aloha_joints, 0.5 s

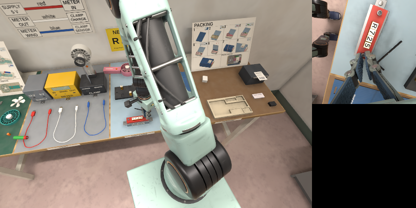R joints -12 38 -10 132 30 12 41, 379 17 53, 1 0 -100, 91 40 1, 8. Torso joints 430. Base. Camera -14 110 754, 52 -19 -83, -35 -94 0
[-0.214, 0.663, -0.176, 2.296, 0.530, 0.207, 0.711, 0.06, 0.430, 0.000, 0.000, 0.000]

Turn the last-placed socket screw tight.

[-0.301, 0.673, -0.271, 2.304, 0.757, 0.236, 1.039, 0.00, 0.430, 0.000, 0.000, 0.000]
